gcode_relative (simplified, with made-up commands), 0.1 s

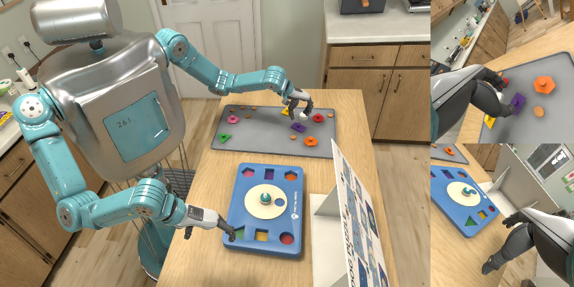R 542 -74 162, 0 0 -100, 70 71 0, 96, tips 15 -12 123, 21 106 124, 4 106 125. L 368 550 92, 0 0 -100, -36 -93 0, 45, tips 15 -17 124, 24 -77 126, 7 -77 125. Base. Camera 931 -263 883, -60 41 -68, 66 74 -14

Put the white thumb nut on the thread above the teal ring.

T2 G91 G1 X-7.7 Y19.3 Z-6.0 A-0.2 B0.0 C2.5 S44.8
